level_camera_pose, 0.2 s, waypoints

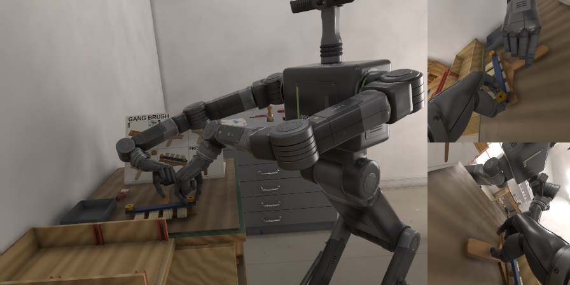R -200 428 1016, 24 88 -40, 94 -32 -15, 19, tips 14 23 124, 15 71 125, 6 43 74, -10 40 66, -22 39 60. L -114 414 919, 0 100 -1, 97 0 22, 19, tips 15 -30 124, 24 -65 126, 6 -63 125, -10 -40 59, -21 -40 54. Base. Camera 473, -3 25 97, 100 10 0
R450607504524588460594468485019t500500500i500500500m500500500r500500500l500500500 L471603480500600499597500522019t500500500i500500500m500500500r500500500l500500500 B500500500

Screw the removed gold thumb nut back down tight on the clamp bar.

R450608504524588460593468485034t503485500 L471603480500600500597500476004t500484495i498511497m500507497r500499498l500499498
